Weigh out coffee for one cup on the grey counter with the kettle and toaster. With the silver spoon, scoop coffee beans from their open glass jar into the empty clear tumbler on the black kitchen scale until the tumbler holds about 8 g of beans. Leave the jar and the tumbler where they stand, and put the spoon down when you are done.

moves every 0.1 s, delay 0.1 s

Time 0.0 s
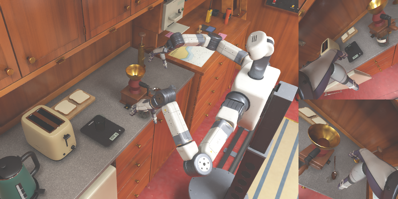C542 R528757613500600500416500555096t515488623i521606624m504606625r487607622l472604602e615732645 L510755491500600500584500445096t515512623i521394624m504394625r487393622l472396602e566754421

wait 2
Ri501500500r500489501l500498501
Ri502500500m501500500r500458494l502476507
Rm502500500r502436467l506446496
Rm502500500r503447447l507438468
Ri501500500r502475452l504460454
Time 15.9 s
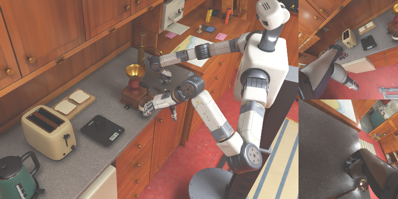C542 R543818643497600496588505546003t515538624i524555626m506556625r490541566l479539559e599741626 L525712452500600500595500470096t515512623i521394624m504394625r487393622l472396602e599711400

R500501483499521500500
R499501483500521500500
R498502482500521500500
R498502483500521500500
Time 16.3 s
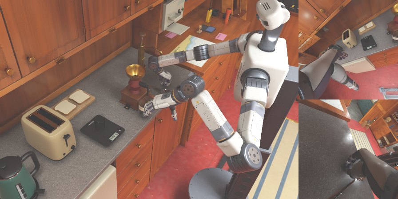C542 R544819637496600496598505520003t515538624i523555625m506556625r490541566l479539559e596740622 L525712452500600500595500470096t515512623i521394624m504394625r487393622l472396602e599711400

R497501483499521500500
R496501484499521500500
R495501485500521500500
R496501486500521500500i501501500
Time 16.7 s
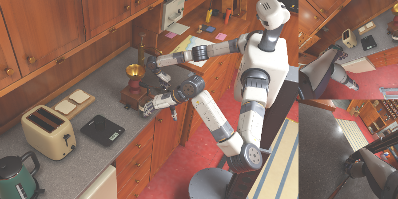C542 R543819630495600498600505492002t515538624i523554625m506556625r490541566l479539559e592738616 L525712452500600500595500470096t515512623i521394624m504394625r487393622l472396602e599711400

R496501486500521500500
R495501487500521501500i501502500
R495501488500521500500i500502501
R495501490500521500500
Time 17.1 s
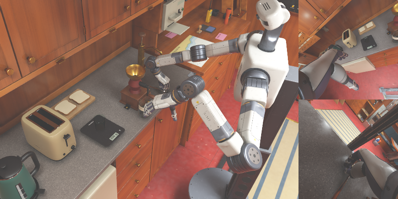C542 R541819625495600500593505465002t515538624i524555625m506556625r490541566l479539559e589736613 L525712452500600500595500470096t515512623i521394624m504394625r487393622l472396602e599711400

R495501489499521500500i500502501
R495501490500521501500
R495501491500521501500
R495501491500521501500e501500503
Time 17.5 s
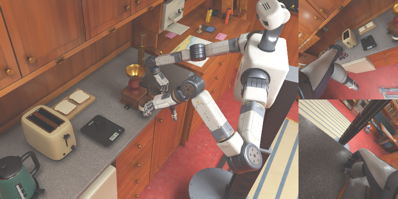C542 R539819621495600501580505440002t515538624i524555625m506556625r490541566l479539559e587733611 L525712452500600500595500470096t515512623i521394624m504394625r487393622l472396602e599711400

R496501492500521500500
R496501492500521500500
R498501492500520500500i500502501 Le498502499
R500501491500517501500 Le497503498
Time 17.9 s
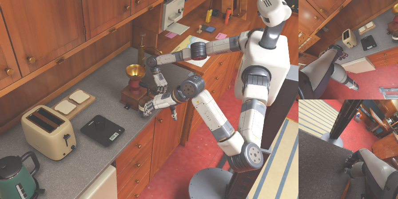C542 R538819618495600503560505420003t515538624i524555625m506556625r490541566l479539559e587731611 L525712452500600500595500470096t515512623i521394624m504394625r487393622l472396602e599711400

R507501488500512501500 Le497501497
R515501487500508502500 Le497500496
R519500488i501504501 Le497500496
R522501488502503504500 Le497500496
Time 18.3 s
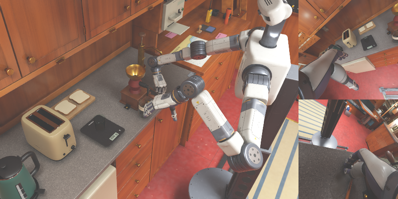C542 R538819615499600501546502411005t514536625i523555626m506556625r490541566l479539559e586729610 L525712452500600500595500470096t515512623i521394624m504394625r487393622l472396602e599711401

R523501487t501504499 Le497500496
Le497500496
Le497500496
Rt501504499 Le497500496
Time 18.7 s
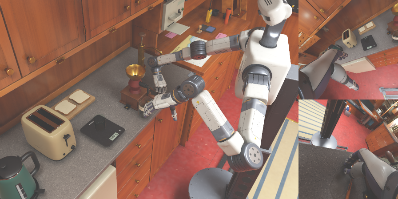C542 R538819615499600501546502411005t514536625i524556625m506556625r490541566l479539559e586728610 L525712452500600500595500470096t515512623i521394624m504394625r487393622l472396602e599711401

Rt501504499 Le497500496
Rt501504499 Le497500496
Le497500496
Le497500496
